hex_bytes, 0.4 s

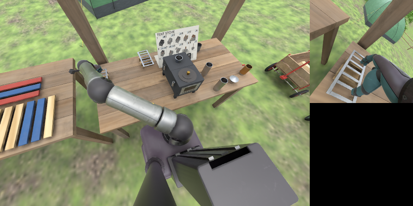R -465 669 571, 0 100 0, -30 0 96, 86, tips 15 -4 124, 24 97 125, 6 97 125, -10 40 66, -21 39 59. Base. Camera 802, 0 90 44, 100 0 0

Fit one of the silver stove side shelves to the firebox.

7F87F49868008008001B9800800800800800800800800800800800800800800800800800800
